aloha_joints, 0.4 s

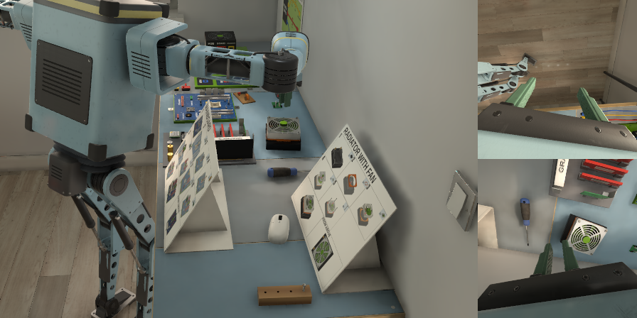R joints 106 78 -96 110 -91 85 56, 404 -436 217, 1 0 -100, 41 91 1, 20. L joints 117 103 -96 141 -88 96 -28, 241 419 263, 0 1 -100, 91 41 1, 82. Torso joints 489. Base. Camera -1058 -1272 1021, 70 49 -53, 58 -81 2
[2.047, 1.804, -1.684, 2.468, -1.532, 1.683, -0.483, 0.75, 1.842, 1.363, -1.672, 1.914, -1.594, 1.486, 0.970, 0.18, 0.489, 0.000, 0.000, 0.000]

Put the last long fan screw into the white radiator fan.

[2.047, 1.802, -1.684, 2.467, -1.533, 1.683, -0.482, 0.75, 1.871, 1.525, -1.592, 1.967, -1.559, 1.593, 0.221, 0.18, 0.489, 0.000, 0.000, 0.000]
